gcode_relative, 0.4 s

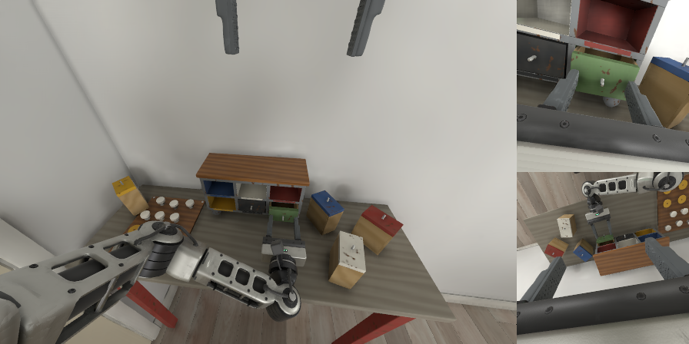R 341 15 526, 0 0 -100, 0 100 0, 110. L 465 -9 78, 100 4 0, 4 -100 0, 65. Base. Camera 125 14 531, 78 12 -62, 16 -99 0

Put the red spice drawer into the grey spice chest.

T2 G91 G1 X7.7 Y1.2 Z-0.1 A0.0 B0.0 C0.0 S62.4
